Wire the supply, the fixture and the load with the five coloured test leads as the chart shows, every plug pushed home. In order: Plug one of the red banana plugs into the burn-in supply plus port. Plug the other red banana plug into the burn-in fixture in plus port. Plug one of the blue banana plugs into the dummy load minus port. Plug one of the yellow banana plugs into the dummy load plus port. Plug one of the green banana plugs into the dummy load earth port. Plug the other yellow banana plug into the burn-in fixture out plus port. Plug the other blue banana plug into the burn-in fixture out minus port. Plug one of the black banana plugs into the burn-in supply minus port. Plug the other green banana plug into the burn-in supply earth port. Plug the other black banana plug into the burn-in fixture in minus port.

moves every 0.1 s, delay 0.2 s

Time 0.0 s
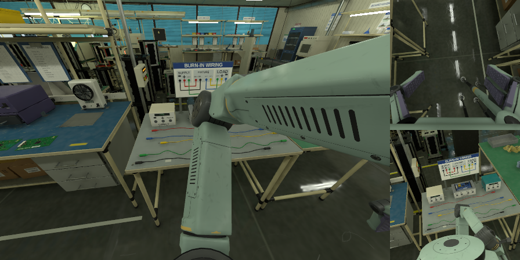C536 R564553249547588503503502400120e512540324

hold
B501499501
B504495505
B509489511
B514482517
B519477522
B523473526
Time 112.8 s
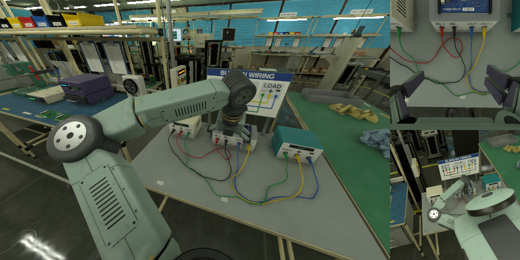C536 R533585349509595530595501468120e443547302

done
